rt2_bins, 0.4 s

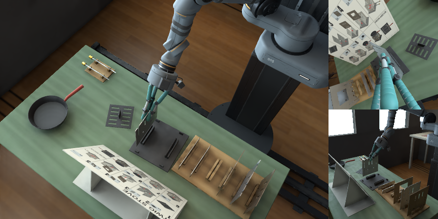R 548 -311 940, 69 4 -72, 7 -100 1, 7. Base. Camera 970 25 1960, -42 -25 -87, -57 82 3

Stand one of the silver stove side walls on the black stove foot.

0 129 128 126 129 128 129 255 128 128 128
